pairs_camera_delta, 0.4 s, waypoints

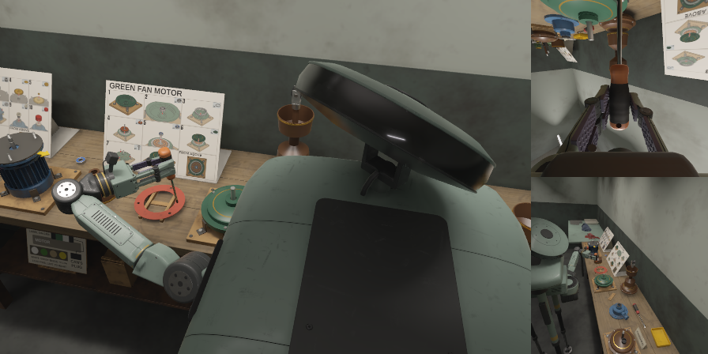R -270 -35 1106, 85 -34 41, -53 -57 63, 31. Base. Camera 934, 1 -76 -65

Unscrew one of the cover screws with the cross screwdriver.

position x=-5 y=+41 z=+39 rotation rx=-0.5 ry=+0.0 rz=-0.6 grip=-4 | base forward=+0 left=+0 turn_left=+0.0
